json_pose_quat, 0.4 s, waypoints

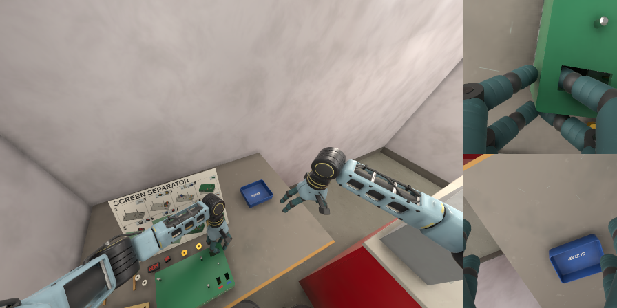R 418 -259 267, 0 0 -100, 0 100 0, 112, tips 19 -66 131, 19 66 131, -19 66 131, -19 -66 131. L 347 47 52, -35 -8 -93, -54 83 13, 7, tips 19 14 130, 19 -9 129, -19 -8 129, -19 7 128. Base. Head 0 43. Camera 137 -2 785, 73 0 -68, 0 -100 0
{"right": {"position": [0.418, -0.259, 0.267], "rotation": [0.000, 0.001, -1.000, 0.000], "gripper": 0.112, "thumb": [0.019, -0.066, 0.131], "index": [0.019, 0.066, 0.131], "middle": [-0.019, 0.066, 0.131], "ring": [-0.019, -0.066, 0.131]}, "left": {"position": [0.347, 0.047, 0.052], "rotation": [0.184, 0.290, -0.939, -0.013], "gripper": 0.007, "thumb": [0.019, 0.014, 0.130], "index": [0.019, -0.009, 0.129], "middle": [-0.019, -0.008, 0.129], "ring": [-0.019, 0.007, 0.128]}, "base": [0.000, 0.000, 0.000], "head": [0.000, 0.751]}

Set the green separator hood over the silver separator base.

{"left": {"position": [0.347, 0.051, 0.064], "rotation": [0.186, 0.289, -0.939, -0.013], "gripper": 0.010, "thumb": [0.018, 0.015, 0.131], "index": [0.019, -0.012, 0.130], "middle": [-0.019, -0.011, 0.130], "ring": [-0.019, 0.012, 0.130]}}
